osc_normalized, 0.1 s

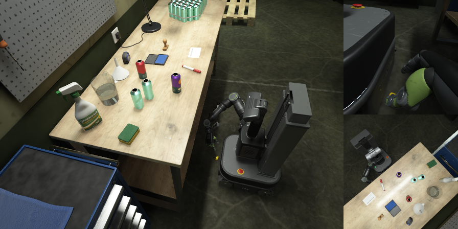R 270 -83 165, -60 10 -79, 17 99 0, 39, tips 16 13 114, 17 85 113, 6 50 71, -12 47 64, -26 44 58. Camera 260 869 1661, 24 -61 -75, -96 -28 -8

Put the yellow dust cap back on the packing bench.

[-0.007, 0.041, -0.077, 0.000, 0.000, 0.000, 0.06, 0.000, 0.000, 0.000, 0.000, 0.000, 0.000, 0.000, 0.000, 0.000, 0.000, 0.000, 0.000, 0.000, 0.000, 0.000]
